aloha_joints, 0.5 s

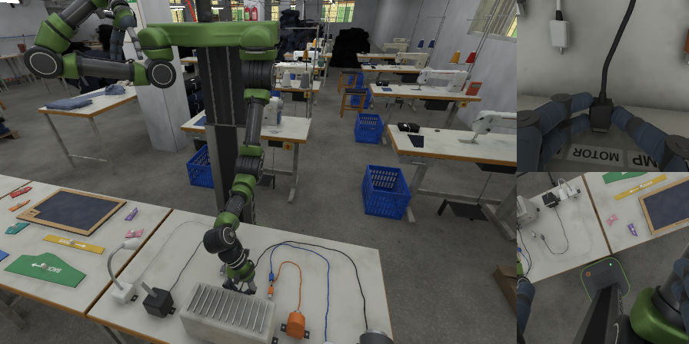R joints 47 96 141 -48 104 36, 239 -232 1528, 28 -1 -96, -32 -94 -8, 126, tips 0 -75 146, 12 74 147, -12 74 147. L joints -1 27 65 -35 -84 -91, 657 267 870, 9 -8 -99, 8 99 -7, 15, tips 0 15 144, 12 -18 146, -12 -17 146. Torso joints 701. Base. Camera 1058 434 1646, -81 -19 -56, -21 98 -2
[-0.009, 0.473, 1.126, -0.618, -1.472, -1.582, 0.12, 0.000, 0.015, 0.144, 0.012, -0.018, 0.146, -0.012, -0.017, 0.146, 0.822, 1.678, 2.466, -0.831, 1.815, 0.635, 1.00, 0.000, -0.075, 0.146, 0.012, 0.074, 0.147, -0.012, 0.074, 0.147, 0.701, 0.000, 0.000, 0.000]

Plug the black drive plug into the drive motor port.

[-0.012, 0.540, 1.013, -0.621, -1.437, -1.553, 0.00, 0.000, -0.016, 0.126, 0.012, 0.012, 0.130, -0.012, 0.014, 0.130, 0.801, 1.672, 2.465, -0.839, 1.833, 0.643, 1.00, 0.000, -0.075, 0.146, 0.012, 0.074, 0.147, -0.012, 0.074, 0.147, 0.701, 0.000, 0.000, 0.000]
